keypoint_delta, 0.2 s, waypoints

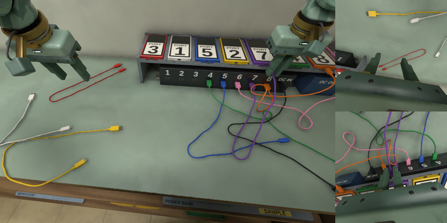R 309 283 374, 0 99 12, -100 -1 10, 11. L -244 259 325, 3 97 26, -100 0 10, 55. Base. Head 6 52. Camera 1230, 0 78 62, 100 0 0

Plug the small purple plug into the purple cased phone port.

R500502505489499502511499500 L500500500 B500500500 E501500
